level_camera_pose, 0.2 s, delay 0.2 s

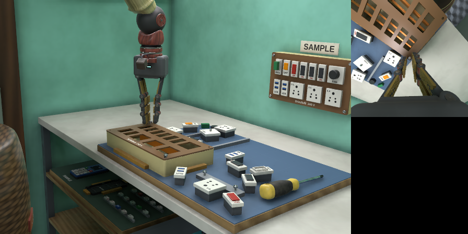R -66 297 1157, 0 100 1, -98 0 22, 15. Camera 380, 1 25 97, 100 -2 0
R483574539500600501402500522015

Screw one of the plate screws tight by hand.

R482574539501600501429501429015
